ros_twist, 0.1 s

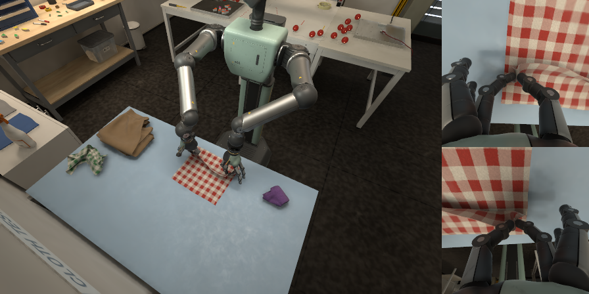R 617 -77 858, -17 -1 -98, 1 -100 1, 0, tips 0 -11 145, 23 80 144, 0 6 148, -23 80 144. L 634 162 854, 25 -1 -97, -1 -100 0, 0, tips 0 12 145, 23 -80 144, 0 -6 148, -23 -80 144. Base. Camera 1146 393 1824, -53 -29 -80, -48 87 0

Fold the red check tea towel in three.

right_twist: {linear: {x: 0.023, y: -0.002, z: -0.031}, angular: {x: 0.02, y: 0.07, z: 0.00}}
right_gripper: {position: 0.000}
right_thumb: {thumb_x: 0.000, thumb_y: 0.000, thumb_z: 0.000}
right_index: {index_x: 0.000, index_y: 0.000, index_z: 0.000}
right_middle: {middle_x: 0.000, middle_y: 0.000, middle_z: 0.000}
right_ring: {ring_x: 0.000, ring_y: 0.000, ring_z: 0.000}
left_twist: {linear: {x: 0.021, y: -0.006, z: -0.038}, angular: {x: -0.01, y: 0.13, z: 0.00}}
left_gripper: {position: 0.000}
left_thumb: {thumb_x: 0.000, thumb_y: 0.000, thumb_z: 0.000}
left_index: {index_x: 0.000, index_y: 0.000, index_z: 0.000}
left_middle: {middle_x: 0.000, middle_y: 0.000, middle_z: 0.000}
left_ring: {ring_x: 0.000, ring_y: 0.000, ring_z: 0.000}
cmd_vel: {linear: {x: 0.000, y: 0.000}, angular: {z: 0.00}}
